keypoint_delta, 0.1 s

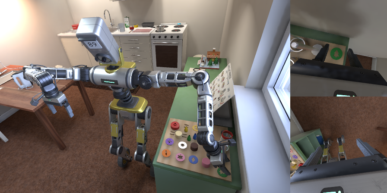R -498 525 632, 0 100 0, -94 0 34, 110. L 322 759 417, 54 82 -19, -34 0 -94, 60. Base. Camera 831, -6 59 81, 100 10 0

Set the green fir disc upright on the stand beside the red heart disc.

R500500500 L496518501501500500501500500 B500500500
